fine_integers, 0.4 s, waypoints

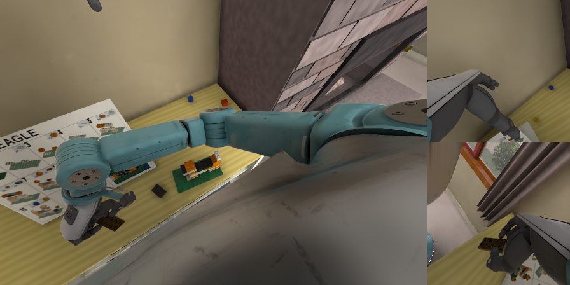R 280 209 876, 0 0 -100, -32 95 0, 15, tips 17 25 107, 17 67 108, 6 44 63. L 542 -30 1212, 0 0 -100, -100 0 0, 96, tips 15 12 123, 21 -106 124, 4 -106 125. Base. Camera 138 -33 1304, 40 -25 -88, -53 -85 0
27975,20906,87552,-5015,30988,33,1548,1705,2482,10713,1725,6670,10752,631,4390,6312,54182,-2969,121240,22196,-22198,21,9600,1520,1197,12310,2117,-10568,12423,410,-10622,12529,0,0,0

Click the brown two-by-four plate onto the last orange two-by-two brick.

27980,20814,87565,-4970,31053,-25,130,1705,3882,10114,1938,5261,10090,628,4392,6302,54166,-3046,121199,22213,-22203,13,9600,1520,1197,12310,2117,-10568,12423,410,-10622,12529,-685,-4928,-2262
